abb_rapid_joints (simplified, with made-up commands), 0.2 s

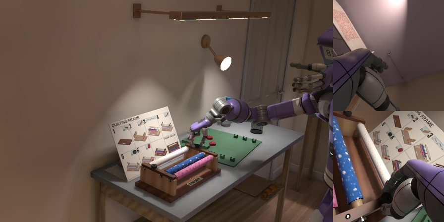R joints 68 34 -42 85 35 -80 34, 610 -213 121, 0 0 -100, 100 -7 0, 19, tips 13 30 124, 24 64 125, 6 63 125, -10 41 57. L joints 34 123 24 132 -112 69 1, 407 301 590, 96 -27 0, -26 -93 28, 96, tips 15 12 123, 21 -106 124, 4 -106 125, -13 -107 122. Torso joints 516. Base. Camera 917 1402 805, -9 -95 -30, -100 8 4
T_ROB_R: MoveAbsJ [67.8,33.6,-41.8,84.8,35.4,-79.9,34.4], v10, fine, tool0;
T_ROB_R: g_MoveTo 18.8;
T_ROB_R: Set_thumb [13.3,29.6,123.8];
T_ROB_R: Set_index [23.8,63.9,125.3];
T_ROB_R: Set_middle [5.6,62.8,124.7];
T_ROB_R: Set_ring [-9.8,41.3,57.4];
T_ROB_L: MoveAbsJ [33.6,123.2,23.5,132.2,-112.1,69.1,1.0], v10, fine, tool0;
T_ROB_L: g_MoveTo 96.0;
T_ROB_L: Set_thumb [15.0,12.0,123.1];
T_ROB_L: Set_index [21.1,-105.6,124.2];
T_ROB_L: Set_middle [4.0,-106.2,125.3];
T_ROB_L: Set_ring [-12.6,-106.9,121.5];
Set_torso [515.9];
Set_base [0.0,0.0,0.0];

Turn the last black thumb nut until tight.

T_ROB_R: MoveAbsJ [67.9,33.5,-41.8,84.7,35.5,-80.0,34.3], v10, fine, tool0;
T_ROB_R: g_MoveTo 4.2;
T_ROB_R: Set_thumb [14.0,32.2,123.3];
T_ROB_R: Set_index [23.3,62.0,124.8];
T_ROB_R: Set_middle [5.6,62.4,123.8];
T_ROB_R: Set_ring [-9.8,41.7,56.3];
T_ROB_L: MoveAbsJ [33.6,123.2,23.5,132.2,-112.2,69.1,0.9], v10, fine, tool0;
